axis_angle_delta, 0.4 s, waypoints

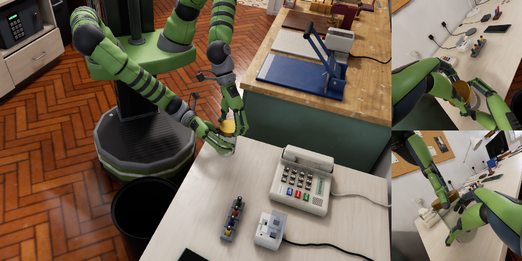R 754 125 799, 46 79 -41, 89 -40 24, 70, tips 14 0 147, 24 85 144, 5 86 144. L 756 111 876, 0 0 -100, -98 -21 0, 69, tips 15 1 145, 23 -83 144, 6 -84 144. Camera 1476 -348 1621, -67 31 -68, 39 92 4

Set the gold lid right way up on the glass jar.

right position: 0.0 0.0 0.0; rotation: -0.68 -0.27 0.68 0.1; gripper: 5.4; thumb: -0.1 2.3 0.2; index: -0.1 -2.0 -0.3; middle: 0.0 -1.2 -0.3
left position: 0.0 -0.1 -0.2; gripper: 5.5; thumb: 0.0 -0.8 0.2; index: -0.1 0.6 0.0; middle: 0.0 0.4 0.0
